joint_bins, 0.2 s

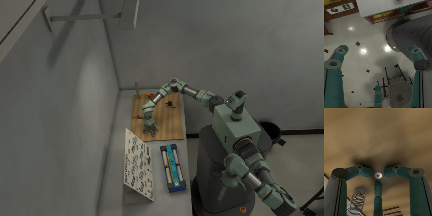R joints 88 64 -106 89 -115 85 -19, 481 -444 7, 1 0 -100, -94 -35 -1, 29, tips 0 -22 132, 20 11 132, -19 12 132. L joints 153 76 -109 130 -109 146 -89, 253 360 329, 0 0 -100, 0 -100 0, 142, tips 0 82 147, 71 -41 147, -71 -41 147. Torso joints 301. Base. Camera 718 919 1624, -18 -68 -71, -95 30 -6

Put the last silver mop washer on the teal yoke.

128 128 128 128 128 128 128 38 128 132 128 125 126 128 131 126 128 128 128 128 128 128 128 128 255 128 128 128 128 128 128 128 128 128 128 128 128 128
